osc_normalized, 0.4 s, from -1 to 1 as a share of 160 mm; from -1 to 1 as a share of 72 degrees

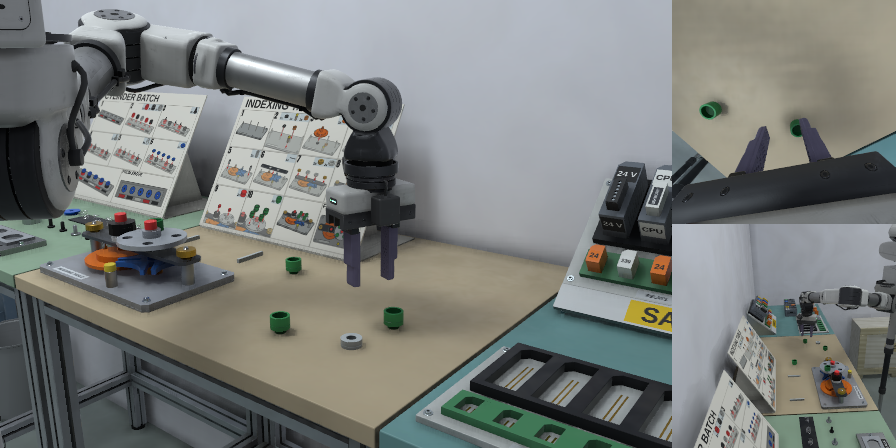R 655 -96 73, 0 1 -100, 93 -36 0, 43. Base. Camera -24 -594 368, 75 61 -26, 63 -78 -2

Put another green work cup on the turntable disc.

[0.035, -0.160, -0.121, -0.005, 0.002, 0.001, 0.22, 0.000, 0.000, 0.000]
